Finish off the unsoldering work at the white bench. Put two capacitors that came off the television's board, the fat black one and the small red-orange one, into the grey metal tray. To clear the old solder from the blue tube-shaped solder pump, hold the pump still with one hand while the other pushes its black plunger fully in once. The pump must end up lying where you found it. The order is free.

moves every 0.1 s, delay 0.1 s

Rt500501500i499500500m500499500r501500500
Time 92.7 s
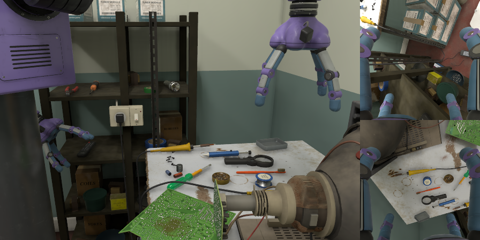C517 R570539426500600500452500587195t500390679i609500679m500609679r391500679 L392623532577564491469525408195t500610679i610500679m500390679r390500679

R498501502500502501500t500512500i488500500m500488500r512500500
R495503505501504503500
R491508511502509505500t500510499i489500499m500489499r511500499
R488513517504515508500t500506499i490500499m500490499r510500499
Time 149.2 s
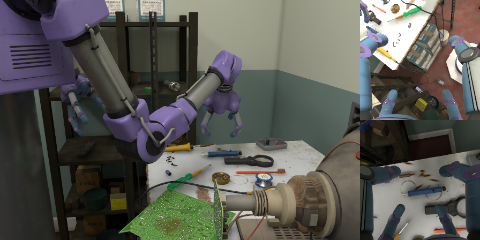C517 R539589518502588547568533434109t500435679i565500679m500564679r435500679 L424578511561571466473478406188t500602683i605500680m500395680r396500680

Lt500505497i503500499r496500499
Lt500503499
hold
Lt500499500
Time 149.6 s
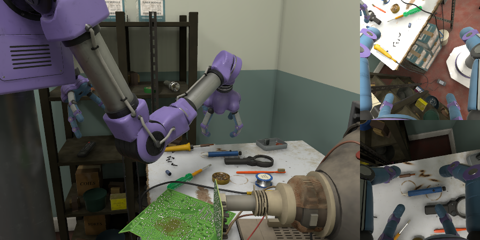C517 R539589518502588547568533434109t500435679i565500679m500564679r435500679 L424578511561571466473478406195t500611678i609500679m500390679r390500679

hold
hold
hold
hold
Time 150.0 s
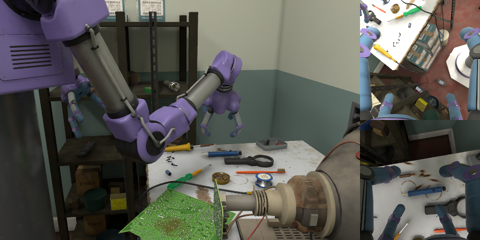C517 R539589518502588547568533434109t500435679i565500679m500564679r435500679 L424578511561571466473478406195t500610679i610500679m500390679r390500679

hold
hold
hold
hold
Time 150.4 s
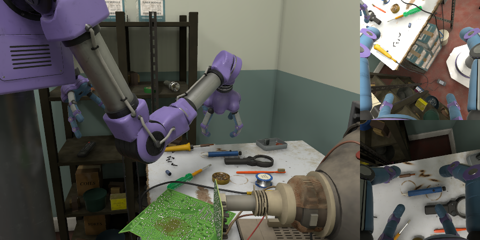C517 R539589518502588547568533434109t500435679i565500679m500564679r435500679 L424578511561571466473478406195t500610678i610500679m500390679r390500679

done
